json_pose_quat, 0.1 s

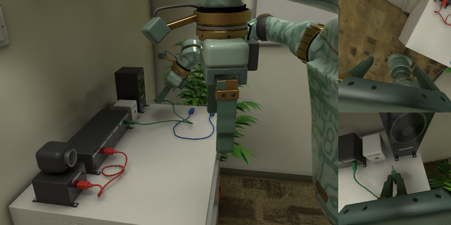R 557 -468 867, 56 -8 -82, -16 -99 -1, 11. L 434 199 1089, 0 0 -100, 0 -100 0, 110. Base. Camera 488 591 1280, 4 -91 -41, -100 -2 -4
{"right": {"position": [0.557, -0.468, 0.867], "rotation": [0.018, 0.952, -0.076, 0.296], "gripper": 0.011}, "left": {"position": [0.434, 0.199, 1.089], "rotation": [0.001, 1.000, 0.000, 0.001], "gripper": 0.110}, "base": [0.000, 0.000, 0.000]}

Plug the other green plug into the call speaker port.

{"right": {"position": [0.572, -0.501, 0.845], "rotation": [0.028, 0.950, -0.091, 0.299], "gripper": 0.000}}
